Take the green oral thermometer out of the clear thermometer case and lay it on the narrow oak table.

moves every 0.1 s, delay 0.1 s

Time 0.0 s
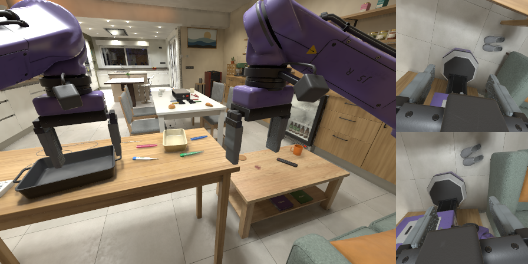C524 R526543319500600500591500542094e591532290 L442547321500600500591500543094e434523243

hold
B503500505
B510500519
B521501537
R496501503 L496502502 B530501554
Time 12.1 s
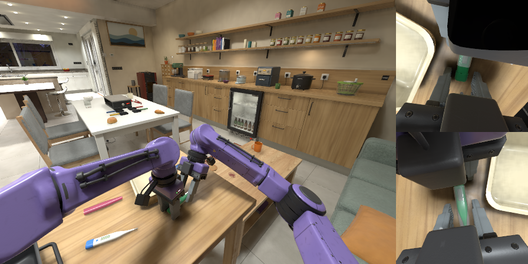C524 R486607352469586458420500559036e566589328 L476609339502600503580500440038e440540262

L500500500500500500494
R499500500500500500494
L500500500500500500494
R499500500500500500494
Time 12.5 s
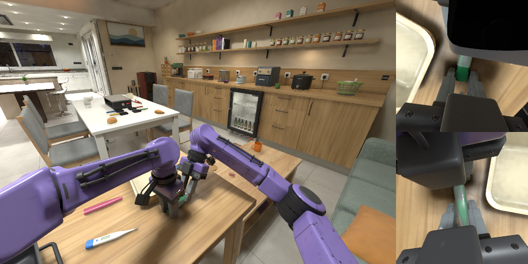C524 R486607352469586458420500559024e566589328 L476609339502600503580500440021e440540262

R500500500 L500500500500500500494
R500500500500500500494
L500500500500500500494
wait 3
R500496500 L499495498
R500491500 L497490496
R500486500 L492486489
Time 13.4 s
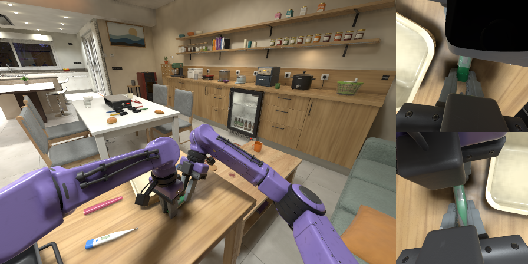C524 R486607352469585458420500559020e566588328 L476609339502600503580500440020e440540262

R501485500 L486485481
R501488500 L480488473
R502493500 L477492468e474478475
L475496465e472479473
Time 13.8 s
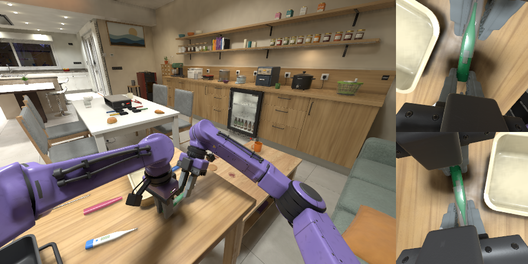C524 R485602352469585458419500559020e566585328 L473604334502600504580500440020e437534257

R503499501 L475499464e473481473
R502501501 L476501465e476483473
R501504499 L478504468e478487475
R501509499 L481508473
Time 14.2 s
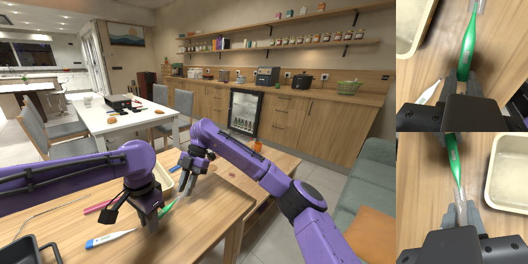C524 R486602352469585458420500559020e566585328 L466603324502600504580500440020e427527248

R500513500e502510499 L484512479
R500513500e501512499 L490513486
R500512500 L494511493
L498507497
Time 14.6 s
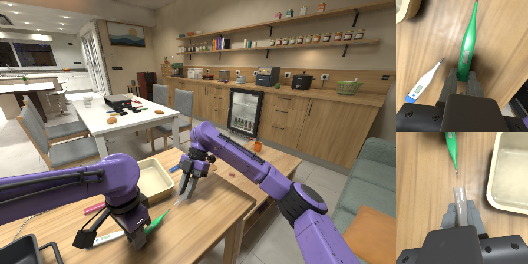C524 R486604352469586458420500559020e567588328 L459606315503600503580500440020e422525242

hold
hold
hold
R500500500500500500516 L500500500500500500518
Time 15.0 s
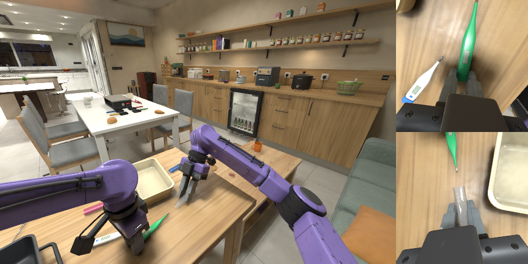C524 R486607352469586458420500559020e567589328 L458609314502600503580500440020e421525242

hold
hold
hold
hold
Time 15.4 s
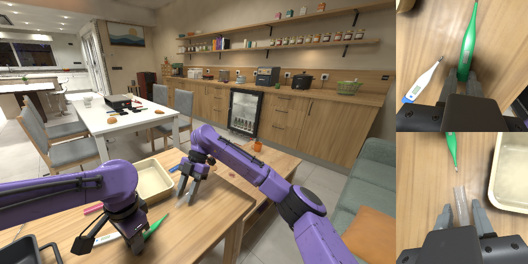C524 R486607352469586458420500559036e567589328 L458609314502600503580500440020e421525242

hold
R500498500 L500498500
R500488500 L500487499
R501474500 L501474498
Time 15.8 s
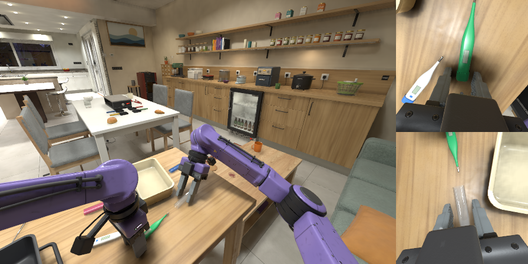C524 R487607352469586458420500559036e567589328 L458608314502600503580500440038e422525242

R506459499 L502458494
R511449498 L504450489
R516451498e505472497 L505451485
R518458498 L507459483
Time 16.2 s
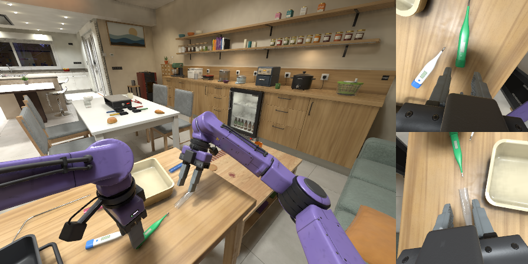C524 R489593352469586458420500559036e567582328 L459595312502600503580500440038e422522237

R513475499 L505475487
R507488500
hold
hold
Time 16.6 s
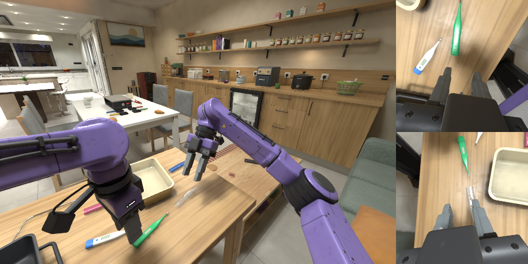C524 R493584351469586459420500560036e568575327 L461586308502600503580500440038e423519232

L500500500
hold
hold
hold
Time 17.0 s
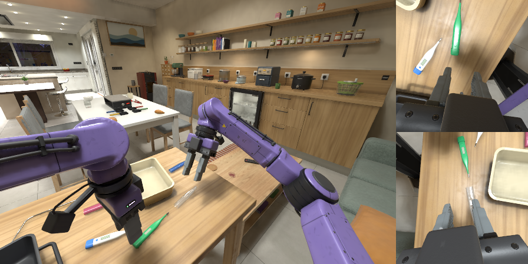C524 R493584351469586458420500559036e568575327 L461586308502600503580500440038e423519232

hold
hold
hold
hold
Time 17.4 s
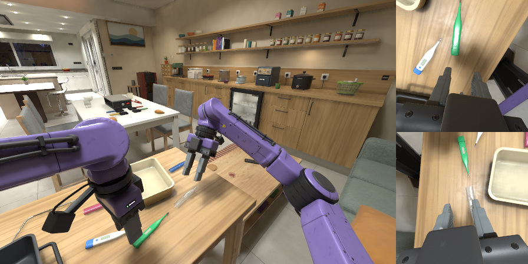C524 R493584351469586458420500559036e568575327 L461586308502600503580500440038e423519232

hold
hold
hold
hold
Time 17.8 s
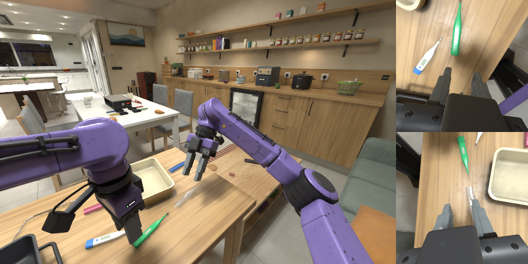C524 R493584351469586458420500559036e568575327 L461586308502600503580500440038e423519232

done
